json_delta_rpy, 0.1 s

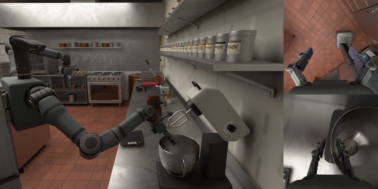R 593 -555 1060, 52 -37 -77, -59 -81 0, 36. L 402 336 1264, 0 0 -100, 0 -100 0, 106. Camera -146 -1065 1546, 68 69 -25, 71 -70 0

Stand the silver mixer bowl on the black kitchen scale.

{"right": {"position": {"x": -0.2, "y": -0.2, "z": 0.2}, "grip": 0.00}}
